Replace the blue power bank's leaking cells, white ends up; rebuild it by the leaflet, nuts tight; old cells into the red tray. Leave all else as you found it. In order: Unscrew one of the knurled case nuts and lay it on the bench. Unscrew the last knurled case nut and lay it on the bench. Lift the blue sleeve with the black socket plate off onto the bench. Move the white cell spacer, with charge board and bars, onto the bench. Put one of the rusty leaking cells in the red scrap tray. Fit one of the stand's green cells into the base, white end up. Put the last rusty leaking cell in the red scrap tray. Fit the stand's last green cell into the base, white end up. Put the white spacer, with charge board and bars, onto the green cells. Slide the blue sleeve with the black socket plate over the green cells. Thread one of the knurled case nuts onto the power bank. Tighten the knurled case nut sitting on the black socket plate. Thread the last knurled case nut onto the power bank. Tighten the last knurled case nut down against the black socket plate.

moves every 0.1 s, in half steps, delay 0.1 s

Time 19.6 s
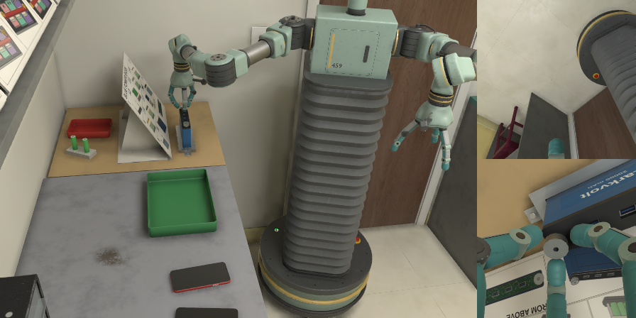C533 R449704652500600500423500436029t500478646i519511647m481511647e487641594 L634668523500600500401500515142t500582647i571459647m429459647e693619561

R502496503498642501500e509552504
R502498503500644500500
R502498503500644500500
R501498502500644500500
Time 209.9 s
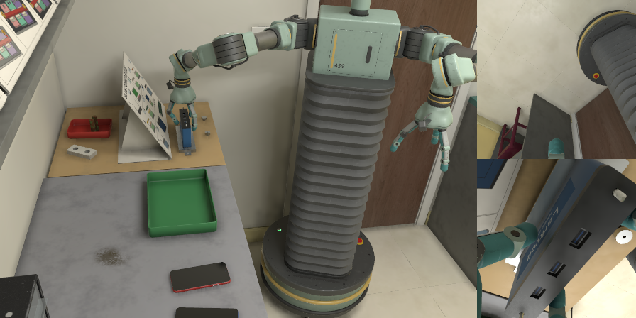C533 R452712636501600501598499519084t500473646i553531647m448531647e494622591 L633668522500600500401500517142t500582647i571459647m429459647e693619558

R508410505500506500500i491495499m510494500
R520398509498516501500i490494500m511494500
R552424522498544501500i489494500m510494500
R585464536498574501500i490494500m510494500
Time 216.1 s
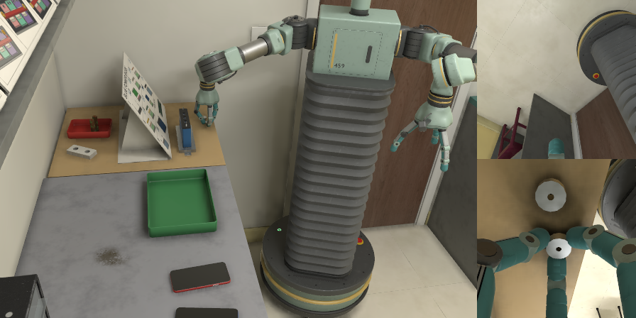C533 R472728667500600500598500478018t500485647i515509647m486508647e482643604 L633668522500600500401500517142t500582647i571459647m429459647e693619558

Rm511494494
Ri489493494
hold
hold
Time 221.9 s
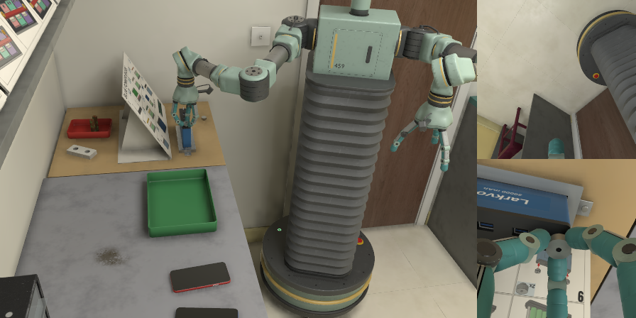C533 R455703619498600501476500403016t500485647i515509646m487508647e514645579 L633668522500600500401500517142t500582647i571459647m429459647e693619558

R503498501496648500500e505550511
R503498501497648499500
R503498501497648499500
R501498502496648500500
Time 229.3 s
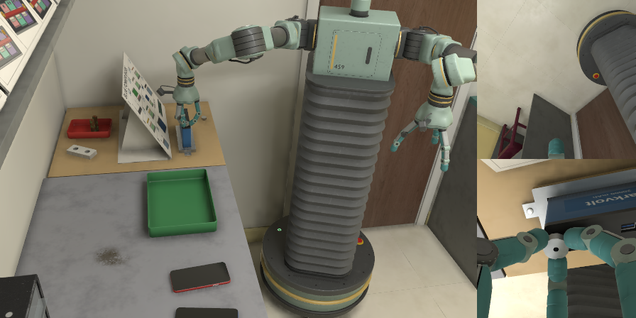C533 R455703618498600500558501582017t500484646i514508646m487509646e508614583 L633668522500600500401500517142t500582647i571459647m429459647e693620558

R501498502497638499500
R501496502497640499500
R501498502498638501500
R501498502498638501500m508493495
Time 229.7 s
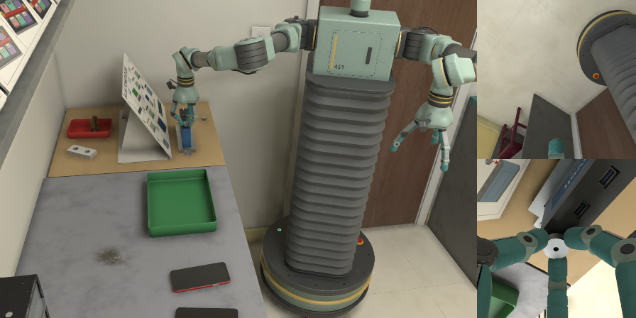C533 R455703618498600500598502518017t500484646i514507646m487509646e510622580 L633668522500600500401500517142t500582647i571459647m429459647e693620558

R501498502497638502500e512552493
R502496503497640502500
R502496503496640500500
R502496503497640499500
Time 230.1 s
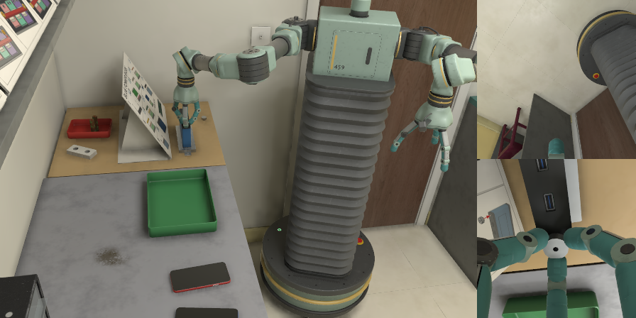C533 R456703618498600500582502443017t500484646i514507646m487508646e512631579 L633668522500600500401500517142t500582647i571459647m429459647e693620558

R501498502497640499500
R501498502498638501500
R502496503497638502500e508550502
R502496503497638502500
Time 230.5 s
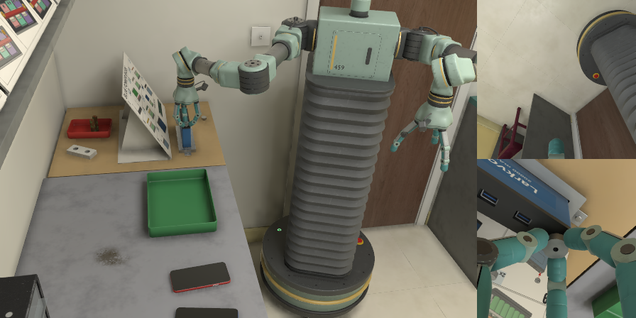C533 R455703618498600501518501402017t500484646i514508646m486508646e513639578 L633668522500600500401500517142t500582647i571459647m429459647e693620558

R502496503496640500500t500508496i489496495m509493495
R502498503496640500500
R501496502496640500500
R501496502496640500500
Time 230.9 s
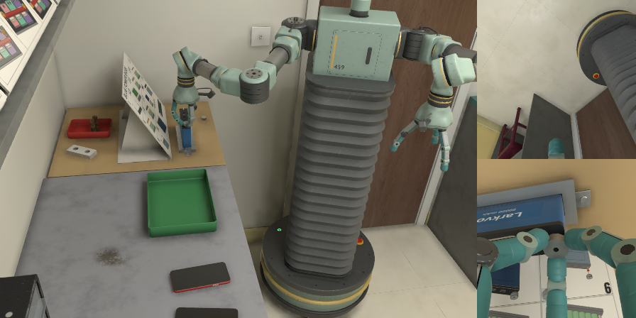C533 R456703618498600500443499418017t500484646i514508646m486508646e514647579 L633668522500600500401500517142t500582647i571459647m429459647e693620558

R501496502497640499500
R502496503497638499500e503548512
R502496503498638501500
R502498503497638502500
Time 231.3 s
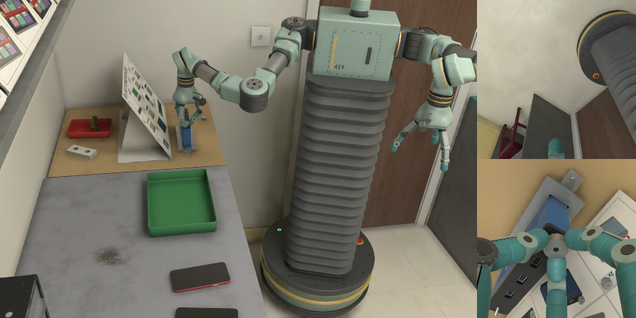C533 R456703618498600500402498483017t500484646i514508646m486508646e514656581 L633668522500600500401500517142t500582647i571459647m429459647e693620558

R501496502497640502500
R502496503496640500500
R502496503496640500500
R501496502496638500500
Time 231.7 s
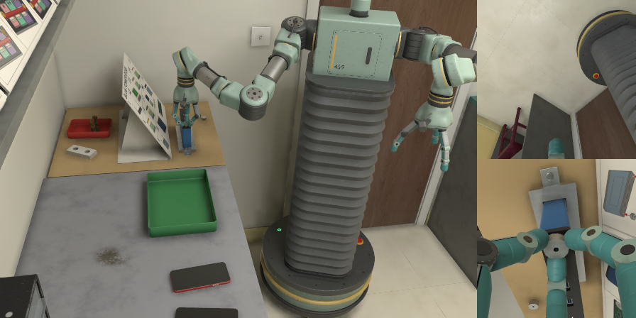C533 R456703618498600500418498558017t500484646i514508646m486508646e514664584 L633668522500600500401500517142t500582647i571459647m429459647e693620558

R501496502498638501500
R501496502497638499500
R501496502498616501500
R501496502498574501500
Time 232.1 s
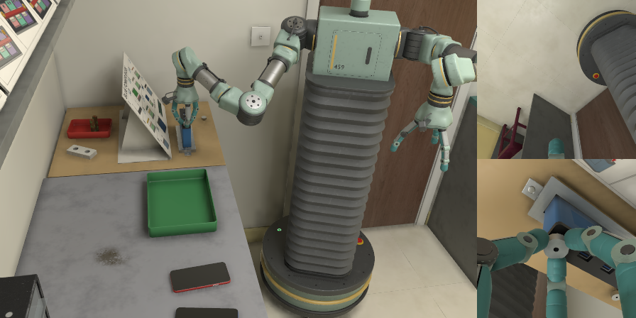C533 R455703618498600501483499599017t500484646i514508646m486508646e513671589 L633668522500600500401500517142t500582647i571459647m429459647e693620558

R501496502498534501500t500506498i491495496m508494496
Rt500504498i493496497m507495497
hold
Rt500505498
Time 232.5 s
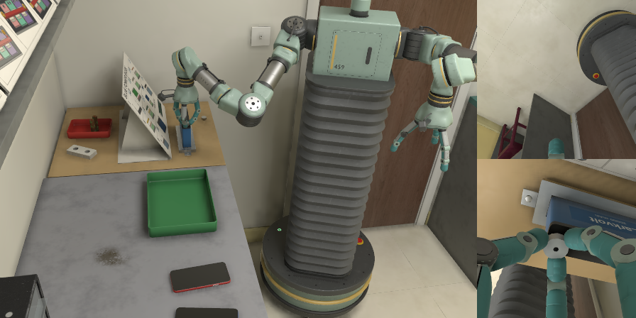C533 R455703618498600500506500600017t500484646i514508646m486508646e513674590 L633668522500600500401500517142t500582647i571459647m429459647e693620558

R503498501500498500500t500504498i494497497m505496497
R503498501500488500500t500501499i498499499m502499499
R503496501500470500500t500499500i501500500m499500500e506490491
R504496502500432500500t500498500i502501500m498501500
R504496502502396499500t500497500i503502500m497502500
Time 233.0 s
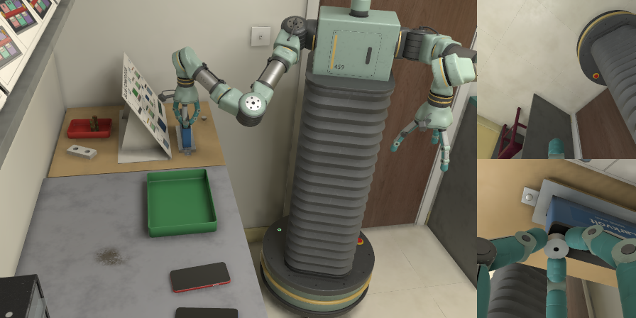C533 R455703618498600500496500600020t500482646i515509647m485509647e513673590 L633668522500600500401500517142t500582647i571459647m429459647e693620558

R502498503503368501500t500496500i503502500m497502500
R501498502503358501500t500498500i503502500m497502500
R501496502503354501500t500498500
R501496502503354501500e509448473
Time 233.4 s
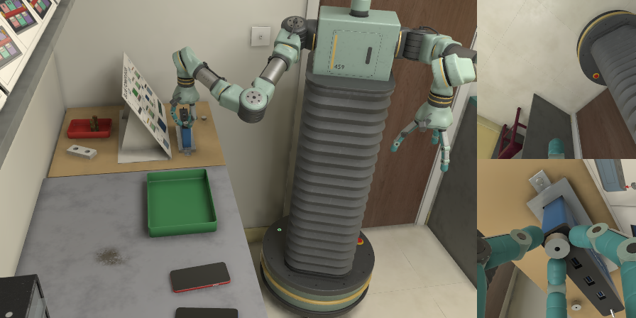C533 R456703618498600500432499573027t500479646i519511647m482511646e514668586 L633668522500600500401500517142t500582647i571459647m429459647e693620558

R501496502503354501500
R501498502503354501500t500499501m499500500
R501498502504354500500
R502496503504352500500
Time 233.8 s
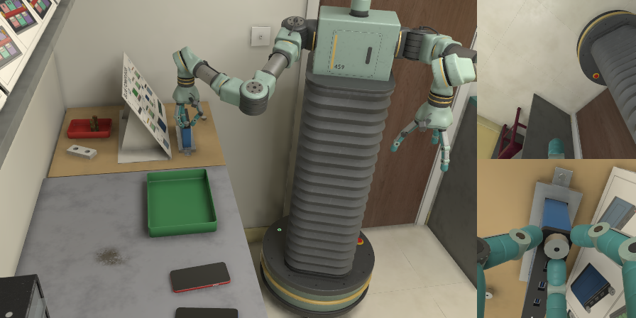C533 R456703618498600500400498499029t500478646i519511647m481511646e514659582 L633668522500600500401500517142t500582647i571459647m429459647e693620558

R501496502504352500500
R502496503503352501500
R501498502503354501500
R501496502503354501500e501446490
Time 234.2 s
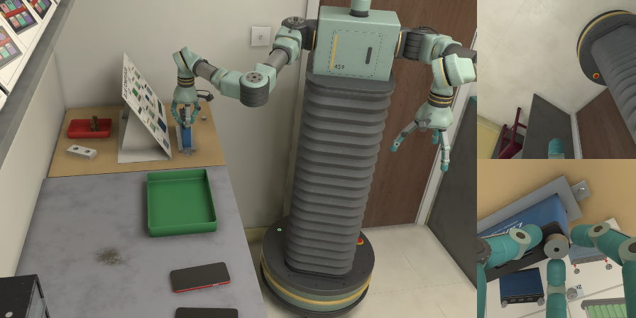C533 R456703618498600500434499425029t500477647i519511647m481511646e514650580 L633668522500600500401500517142t500582647i571459647m429459647e693620558

R501496502504354500500
R501496502504352500500
R502498503504352500500
R502498503503352501500
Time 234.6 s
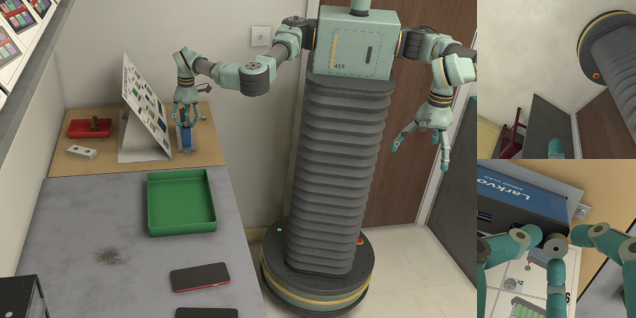C533 R456703618498600500511501401029t500477647i519511647m480511646e514641579 L633668522500600500401500517142t500582647i571459647m429459647e693619558

R501498502502354499500e494444499
R501496502502354499500
R501496502504354500500
R501496502503352501500
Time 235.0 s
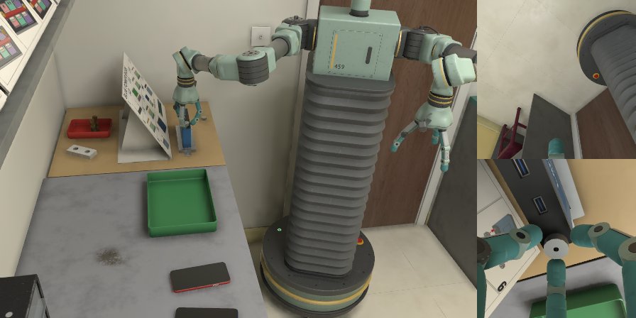C533 R456703618498600500581501441029t500477647i519511647m480511646e512632579 L633668522500600500401500517142t500582647i571459647m429459647e693620558

R501496502503352501500
R501496502503352501500
R504498502503354501500
R504498502503354501500e490446514
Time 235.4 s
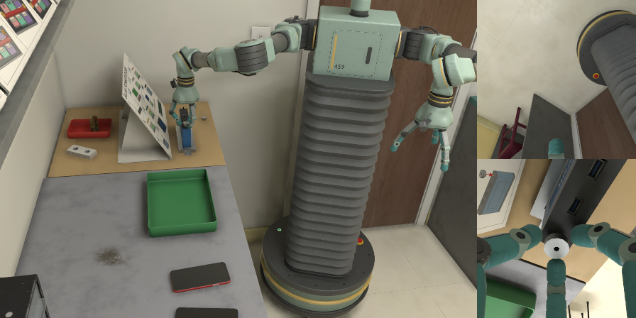C533 R455703618498600500598502521029t500477647i519511647m480511646e511623580 L633668522500600500401500517142t500582647i571459647m429459647e693620558

R504498502503354501500
R501496502503360501500
R501496502503398501500
hold
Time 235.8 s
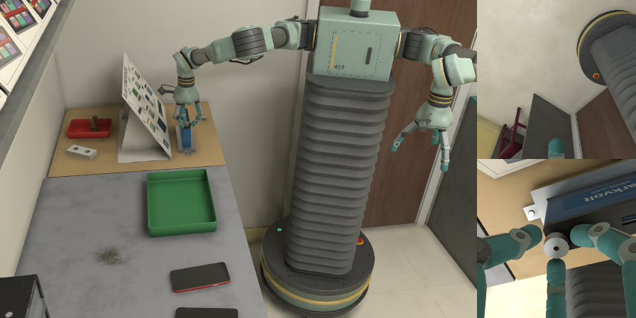C533 R456703618498600500553501585029t500477647i519511647m480511646e508614583 L633668522500600500401500517142t500582647i571459647m429459647e693620558

hold
hold
hold
R502496503500500500500
hold
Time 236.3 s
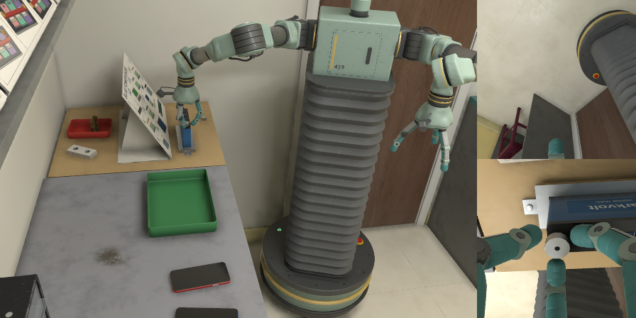C533 R456703618498600500539501592029t500477647i519511647m480511646e508612583 L633668522500600500401500517142t500582647i571459647m429459647e693620558

Rt500506500i495497500m504498500
hold
R499498503t500506500m504498500
Rt500506500i495497500m504498500
Rt500501499i495497499m504498500
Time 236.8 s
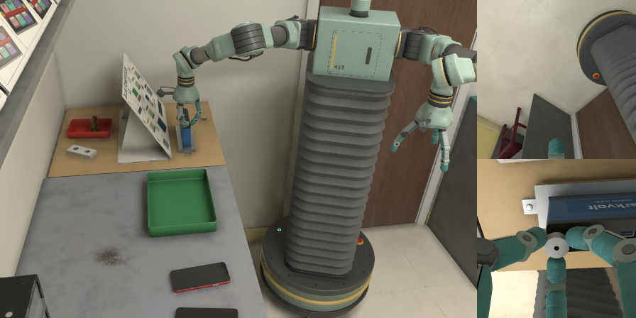C533 R455703618498600500539501592020t500483647i515509647m484509647e508612583 L633668522500600500401500517142t500582647i571459647m429459647e693620558

R502498503t500502499i498499499m501499500
Rt500506497i495496496m505497497
Rt500510496i491494495m509495495
Rt500511495i488493494m511494494
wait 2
Ri489493494
R502496503500508500500
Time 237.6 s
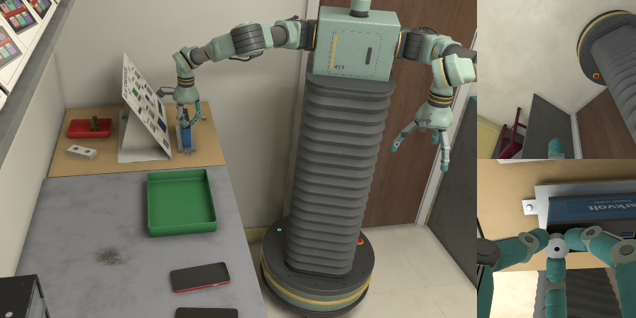C533 R455703618498600500539501592016t500484647i514508647m486508646e508612583 L633668522500600500401500517142t500582647i571459647m429459647e693620558

R502498503500524500500
R502498503500556500500
R502498503498592501500
R502498503497622499500
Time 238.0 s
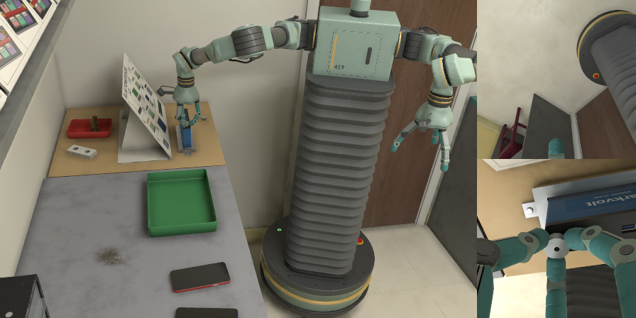C533 R456703618498600501554501584016t500484647i514508647m486508646e508613583 L633668522500600500401500517142t500582647i571459647m429459647e693620558

R502498503496638500500
R502498503496644500500
R502498503497646502500
R501498502497646499500
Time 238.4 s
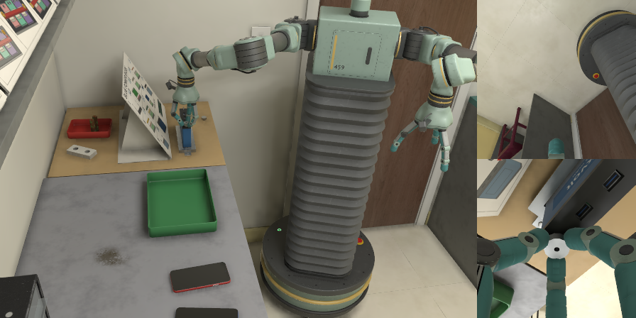C533 R456703618498600500597502523016t500484647i514508647m486508646e510621580 L633668522500600500401500517142t500582647i571459647m429459647e693620558

R501498502497646499500e512554490
R501498502497646499500
R502498503497646502500
R501498502497646502500
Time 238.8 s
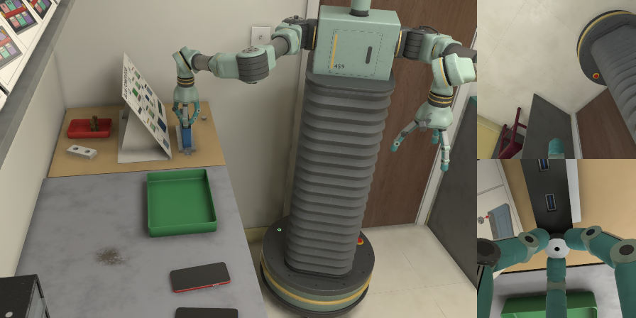C533 R456703618498600500583502444016t500484647i514508647m486508646e512630579 L633668522500600500401500517142t500582647i571459647m429459647e693619558

R502498503497646502500
R501498502496646500500
R501498502496646500500
R501496502496646500500
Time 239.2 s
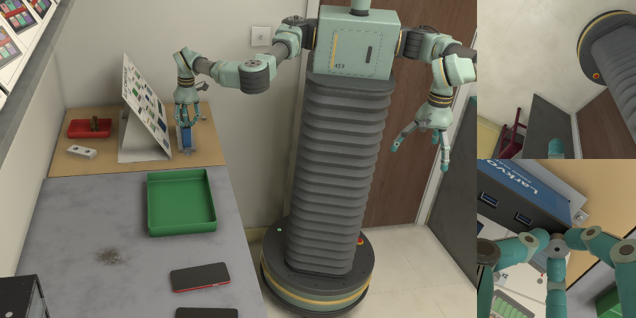C533 R456703619498600501515501401016t500485647i514508647m486508646e514639579 L633668522500600500401500517142t500582647i571459647m429459647e693619558

R501496502496646500500e505548504
R501498502496646500500
R501498502497646499500
R501496502497646499500
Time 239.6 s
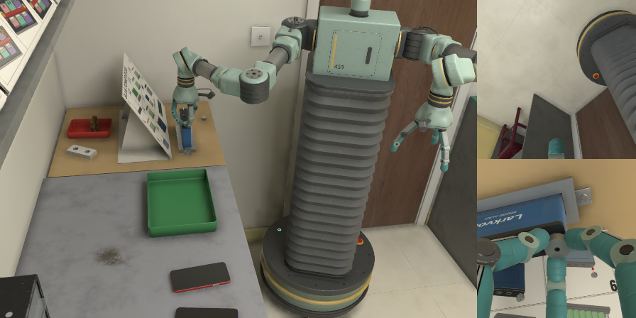C533 R456704619498600500437499422016t500485647i514508647m486508646e514647579 L633668522500600500401500517142t500582647i571459647m429459647e693620558

R501496502497646499500
R501498502497646502500
R501498502497646502500
R502498503497646502500
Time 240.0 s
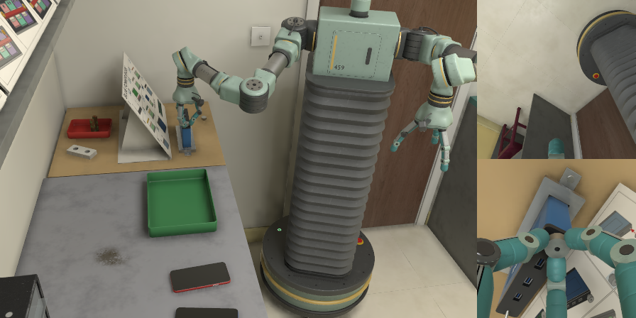C533 R455704618498600501400498494016t500485647i514508647m486508646e514656582 L633668522500600500401500517142t500582647i571459647m429459647e693620558

R502496503496646500500e501550521
R502496503496646500500
R499496503497646499500
R502498503498646501500
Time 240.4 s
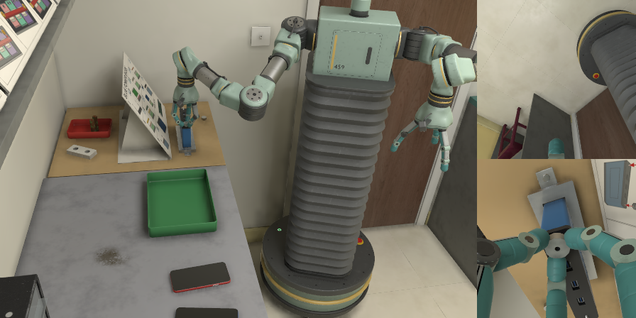C533 R456703618498600500428499569016t500485647i514508647m486508646e514665585 L633668522500600500401500517142t500582647i571459647m429459647e693620558

R502496503498646501500
R502496503497622502500
R500496504498578501500
hold
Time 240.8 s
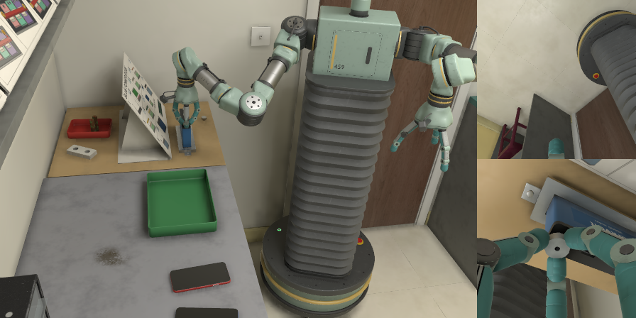C533 R456704618498600500496499600016t500484647i514508647m486508646e513672589 L633668522500600500401500517142t500582647i571459647m429459647e693620558

hold
hold
hold
R502498503500488500500t500507497i491495495m507496496
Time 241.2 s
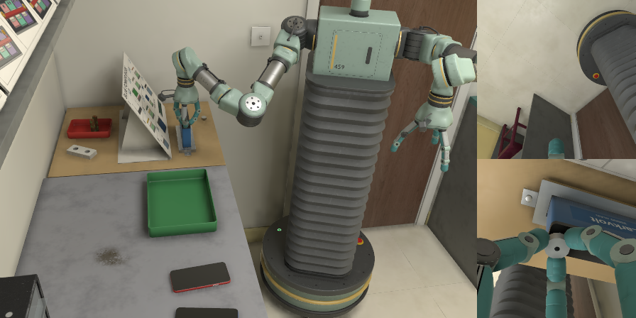C533 R455703618498600501505499600016t500484647i514508647m486508646e513673590 L633668522500600500401500517142t500582647i571459647m429459647e693620558

R502498503500470500500t500502499i497498499m503499499
R502498503500434500500t500499500i501500500m499501500e505480485
R502496503502400499500t500498500i502501500m498501500
R501496502502376499500t500497500i503502500m497502500
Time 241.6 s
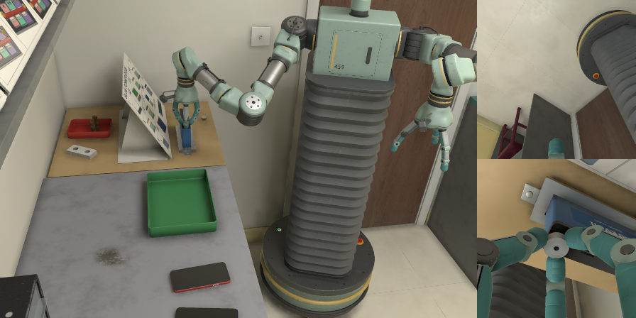C533 R456703619498600500484499599019t500482647i515509647m485508646e513672589 L633668522500600500401500517142t500582647i571459647m429459647e693620558

R501496502503366501500t500497500i504502500m496503500
R500496500503364501500t500496499i504502499m497502500
R501498502503362501500i503501500
R503498501503362501500i501501500
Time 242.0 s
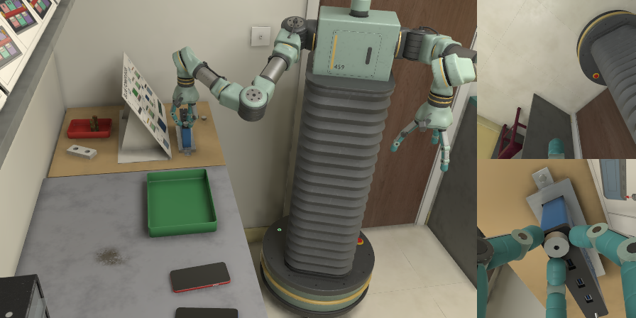C533 R455703619498600500421498562028t500478647i519511646m481510646e514666585 L633668522500600500401500517142t500582647i571459647m429459647e693620558

R503498501503362501500m499501500
R501496502503364501500e506448480
R501496502504364500500
R501496502504364500500
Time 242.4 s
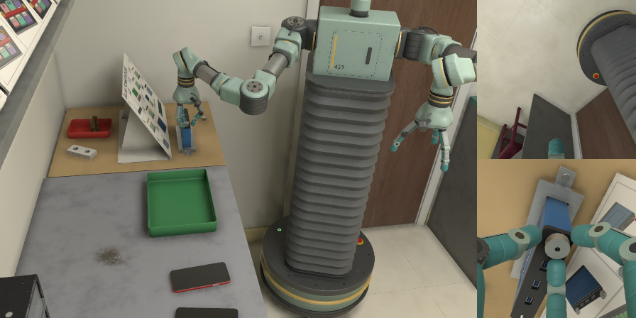C533 R456704619498600500401498489030t500477646i519512647m481511646e514658582 L633668522500600500401500517142t500582647i571459647m429459647e693620558

R502498503504362500500
R501496502502362499500
R501496502502362499500
R501496502502364499500
